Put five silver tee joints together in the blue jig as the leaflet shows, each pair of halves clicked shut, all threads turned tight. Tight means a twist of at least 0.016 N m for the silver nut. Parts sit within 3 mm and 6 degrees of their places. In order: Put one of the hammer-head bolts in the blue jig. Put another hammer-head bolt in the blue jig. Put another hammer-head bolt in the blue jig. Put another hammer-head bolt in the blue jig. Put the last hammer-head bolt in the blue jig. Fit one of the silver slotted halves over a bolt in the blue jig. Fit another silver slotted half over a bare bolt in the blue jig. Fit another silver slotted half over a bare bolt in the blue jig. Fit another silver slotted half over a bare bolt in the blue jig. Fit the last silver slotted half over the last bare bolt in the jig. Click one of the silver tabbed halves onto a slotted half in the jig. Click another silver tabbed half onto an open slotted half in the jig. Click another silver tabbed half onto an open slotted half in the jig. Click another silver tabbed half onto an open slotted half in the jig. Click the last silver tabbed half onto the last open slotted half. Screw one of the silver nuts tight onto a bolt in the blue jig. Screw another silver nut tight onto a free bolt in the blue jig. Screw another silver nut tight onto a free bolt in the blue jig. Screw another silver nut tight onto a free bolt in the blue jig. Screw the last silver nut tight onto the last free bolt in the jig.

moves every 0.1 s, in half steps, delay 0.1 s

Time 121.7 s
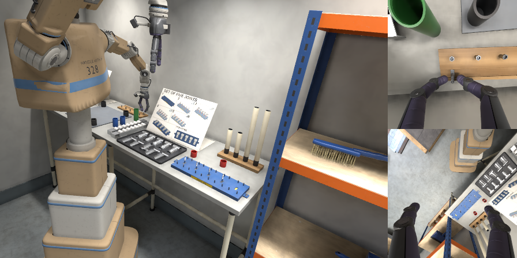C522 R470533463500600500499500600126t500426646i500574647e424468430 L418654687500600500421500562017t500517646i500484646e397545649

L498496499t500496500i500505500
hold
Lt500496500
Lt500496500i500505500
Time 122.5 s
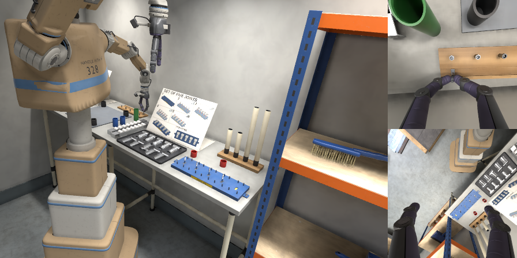C522 R470533463500600500499500600126t500426646i500574647e425468430 L418654687500600500421500562003t500510646i500490647e397545649

Lt500495497i500510495
Lt500493496i500512494
L497494497t500492497
L497482497
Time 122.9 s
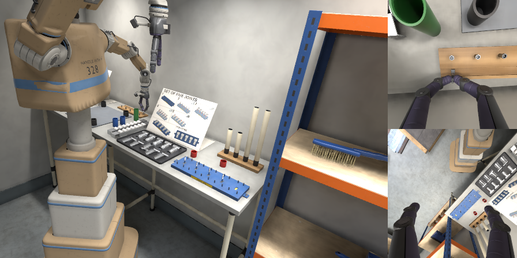C522 R470533463500600500499500600126t500426646i500574647e425468430 L418654687500600500421500562001t500510645i500492646e397545649

L499468496t500494498i500509497
L500452485t500496499i500505498
L503438474t500497499i500504499
L509436446i500505498
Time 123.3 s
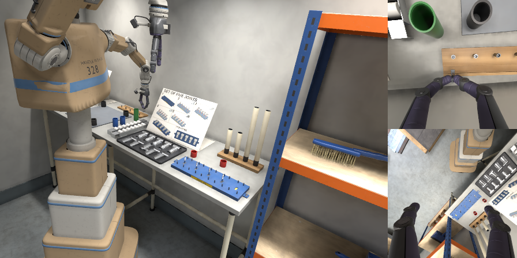C522 R470533463500600500499500600126t500426646i500574647e424468430 L418645685500600501421500562002t500510646i500491647e391537651

L516440421t500496498i500507497
L522456404498498499500t500495498i500508497
L524474397t500494497i500509496
L526484391499498502500t500493497i500510495
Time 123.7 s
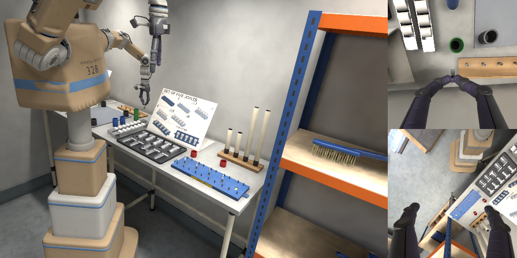C522 R470533463500600500499500600126t500426646i500574647e425468431 L423636666501600501421500561002t500510646i500492647e383531652

L524492390499498502500i500511495
L524494392498498499500
L524492392498498499500i500510496
L526490393t500495498i500508497
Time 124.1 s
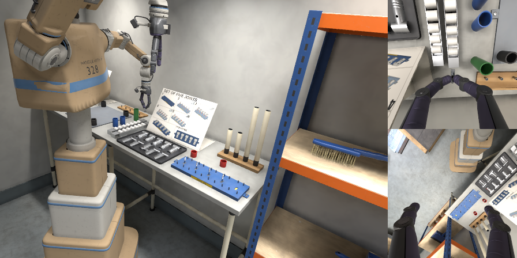C522 R470533463500600500499500600126t500426646i500574647e425468431 L429635643500600501420500560001t500509646i500492646e386532652

L528490392i500507497
L533490397t500497499i500505498
L537492398e582522481
L540496399e593522472
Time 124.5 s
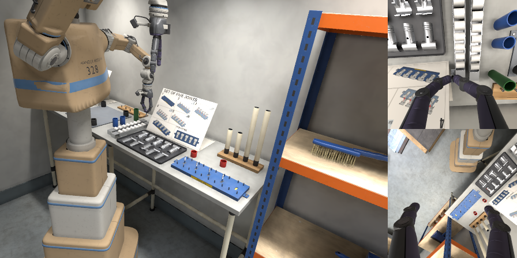C522 R470533463500600500499500600126t500426646i500574647e425468431 L436633620500600500420500559002t500510646i500491647e400537649

L544500400i500505498e601526459
L546504401e601526449
L548504401
L548504401e596518431
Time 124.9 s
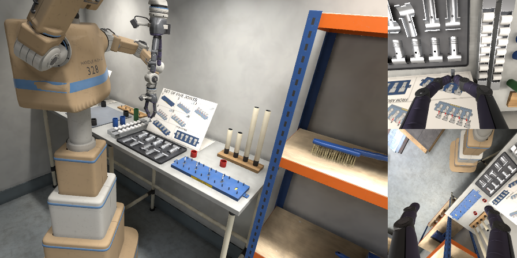C522 R470533463500600500499500600126t500426646i500574647e424468431 L446634599500600500420500560002t500510646i500491647e422542639

L550506404e589508427
L550506402e588498416
L552504402e579496410
L554502403t500495498i500507497e567502407
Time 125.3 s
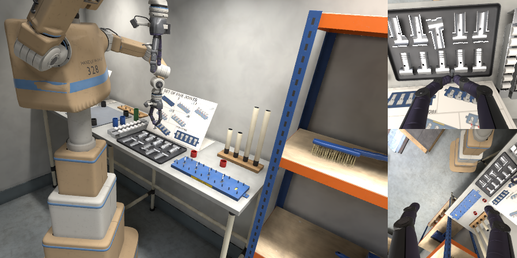C522 R470533463500600500499500600126t500426646i500574647e424468431 L458636578500600500420500559002t500510646i500491647e440542621

L551502404i500508497
L551500404t500494497i500509496
L551498404t500493497i500510496
L550496408i500511496
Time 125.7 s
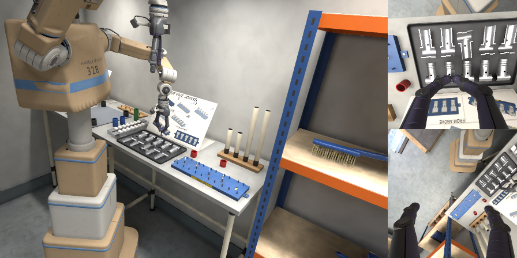C522 R470533463500600500499500600126t500426646i500574647e424468431 L469637558499600500420500559001t500509646i500492646e450544601

L546494415i500511495
L538494432
L530494446501498498500t500493497
L518494464
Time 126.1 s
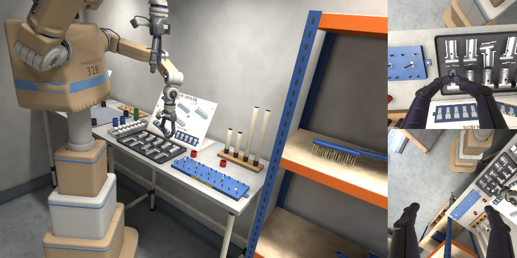C522 R470533463500600500499500600126t500426646i500574647e424468431 L479637542499600500419499559001t500509646i500492646e453544583

L510494480t500494497i500509496
L505496491t500496499i500505498
L501498498499500498500t500497499i500504499
Li500504498
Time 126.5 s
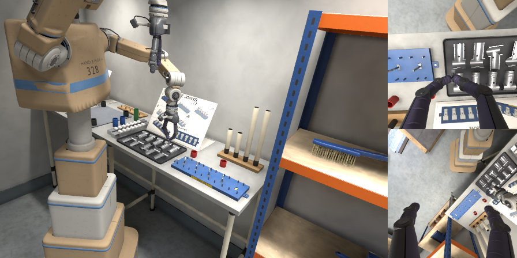C522 R470533463500600500499500600126t500426646i500574647e424468431 L480636539500600500419500559002t500510646i500491647e454544579

hold
Li500505498
L496496501
B501499500
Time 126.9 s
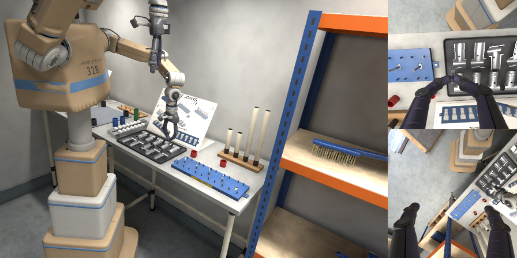C522 R470533463500600500499500600126t500426646i500574647e424468431 L480636539500600500419500559002t500510646i500491647e454544579

B504497500
B509494500
B513490500
B517487500
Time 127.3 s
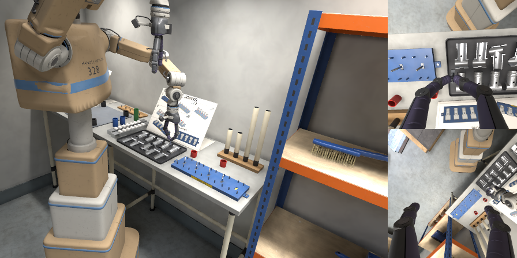C522 R473533461500600500499500600126t500426646i500574647e428468428 L484636537501600500419501559002t500510646i500491647e457544577

B522484500
B526481500
B529478500
B533475500
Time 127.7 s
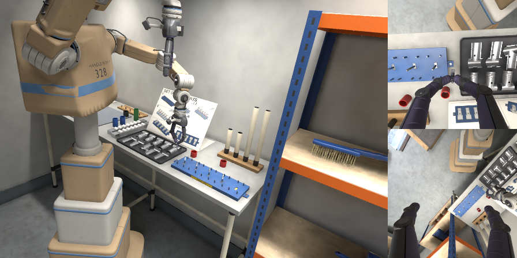C522 R484533453500600500499500600126t500426646i500574647e439468420 L495636529500600500419501559002t500510646i500491647e468544569

B536473500
B538472500
B541470500
B540470500
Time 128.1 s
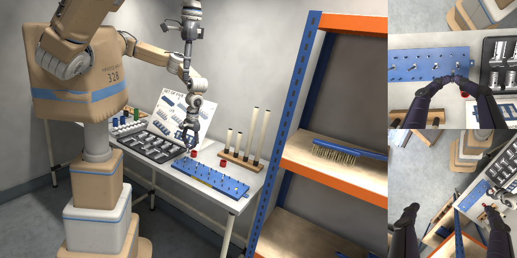C522 R501533440500600500499500600126t500426646i500574647e456468408 L511636517500600500419500559002t500510646i500491647e485544557

B541469499
L495496503500500500500 B543467499
B542469500
B543469500
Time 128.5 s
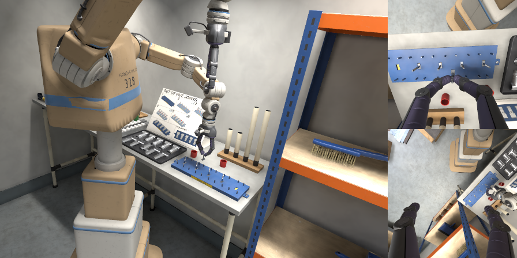C522 R519533427500600500499500600126t500426646i500574647e473468395 L530636503500600500419500559002t500510646i500491647e503544543

B541469500
B538471500
L494496500 B536473500
B535474500
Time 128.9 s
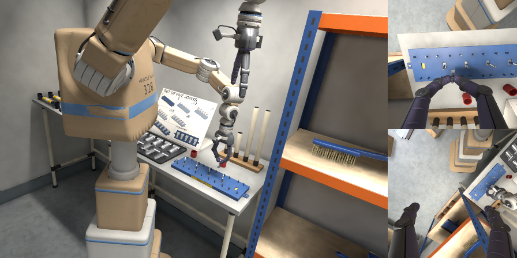C522 R536533414500600500499500600126t500426646i500574647e490468382 L547636490500600500419500559002t500510646i500491647e520544531

B531477500
B527480500
B523483500
B520485500
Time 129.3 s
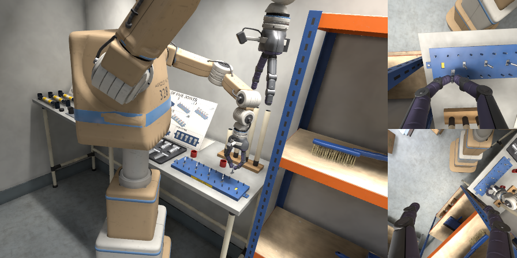C522 R549533405500600500499500600126t500426646i500574647e503468373 L559636481500600500419500559002t500510646i500491647e532544522

B516488500
B511492500
B506495500
hold
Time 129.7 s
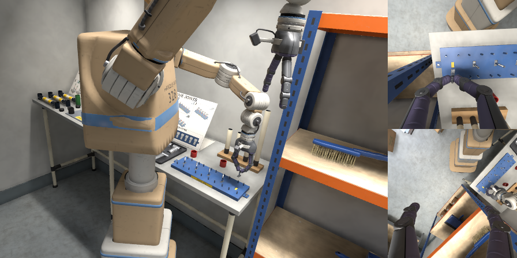C522 R554533401500600500499500600126t500426646i500574647e508468369 L564636478500600500419500559002t500510646i500491647e538544518

hold
hold
hold
hold
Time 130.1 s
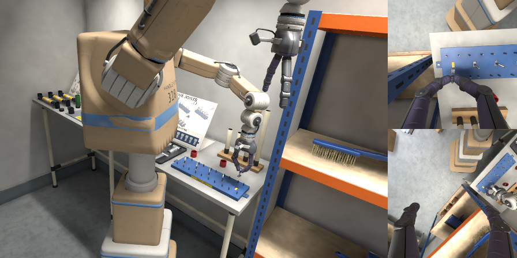C522 R553533402500600500499500600126t500426646i500574647e508468369 L564636478500600500419500559002t500510646i500491647e538544518

hold
hold
hold
R496498501 L497506503
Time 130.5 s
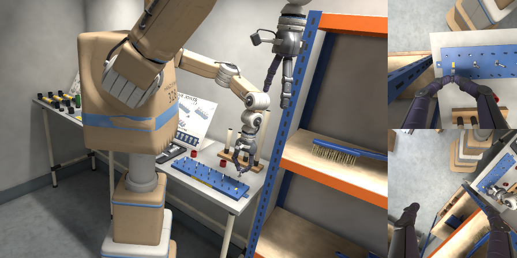C522 R553533401500600500499500600126t500426646i500574647e508468369 L564636478500600500419500559002t500510646i500491647e538544518

L497518503
L497528503
L497534503
L498538501
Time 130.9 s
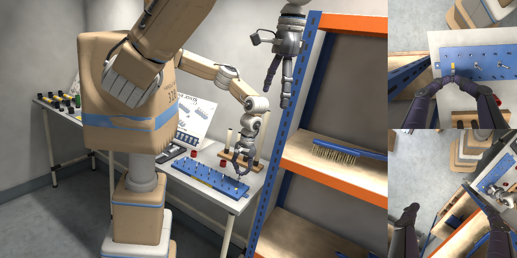C522 R554533401500600500499500600126t500426646i500574647e508468369 L564642478500600500419500559002t500510646i500491647e537548517

L496538501
L496532501t500496498
L498526501
L498516501
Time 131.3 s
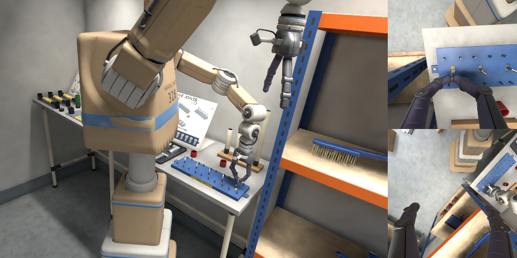C522 R553533401500600500499500600126t500426646i500574647e508468369 L564650479500600500419500559002t500509646i500491647e535553514

L496508501t500497499
hold
L498498501
hold
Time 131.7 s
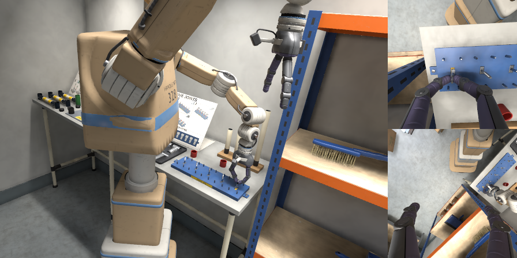C522 R553533401500600500499500600126t500426646i500574647e508468369 L564652479500600500419500559002t500510646i500491647e535553514

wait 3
L497496503
hold
hold
L495498503
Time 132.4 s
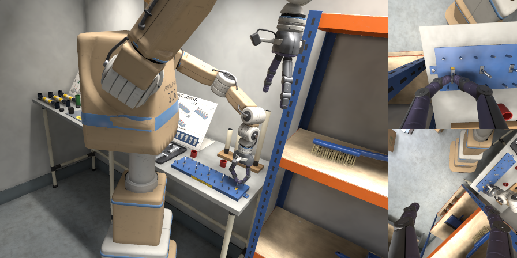C522 R553533401500600500499500600126t500426646i500574647e508468369 L564652479500600500419500559002t500510646i500491647e535553514

hold
hold
L498496499500498500500
L496496499500492500500
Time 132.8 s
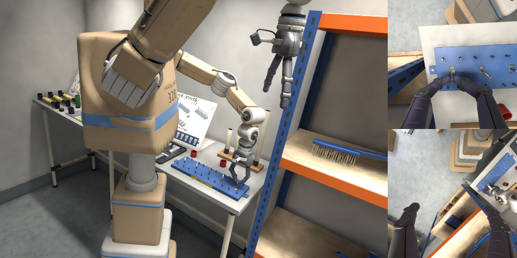C522 R553533401500600500499500600126t500426646i500574647e508468369 L564652479500600500419500559002t500510646i500491647e535554514

L496498499500490500500
L496502501
L496502501
L498502501
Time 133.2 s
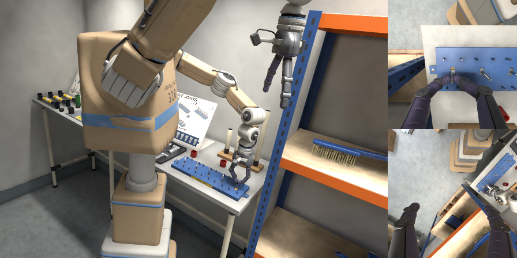C522 R553533401500600500499500600126t500426646i500574647e508468369 L564652479500600500416500555002t500510646i500491647e534554514

L498502501
L496502501
L496504501
L498496501
